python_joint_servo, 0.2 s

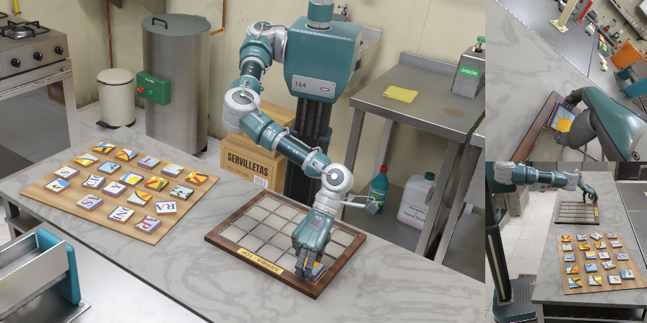R joints 76 -5 -98 65 42 -79 95, 608 166 37, 1 0 -100, 96 -26 0, 50, tips 15 15 124, 24 79 125, 6 79 125, -10 43 56, -22 42 51. Torso joints 764. Base. Camera 1572 273 897, -82 -26 -52, -34 94 6
arm.servo_j([1.325, -0.094, -1.707, 1.135, 0.726, -1.383, 1.666])
arm.gripper.move(0.050)
arm.move_thumb(0.015, 0.015, 0.124)
arm.move_index(0.024, 0.079, 0.125)
arm.move_middle(0.006, 0.079, 0.125)
arm.move_ring(-0.010, 0.043, 0.056)
arm.move_little(-0.022, 0.042, 0.051)
torso.move(0.764)
base.move(0.000, 0.000, 0.000)

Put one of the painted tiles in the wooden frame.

arm.servo_j([1.299, -0.094, -1.688, 1.129, 0.695, -1.385, 1.657])
arm.gripper.move(0.034)
arm.move_thumb(0.015, 0.024, 0.123)
arm.move_index(0.024, 0.075, 0.125)
arm.move_middle(0.006, 0.074, 0.124)
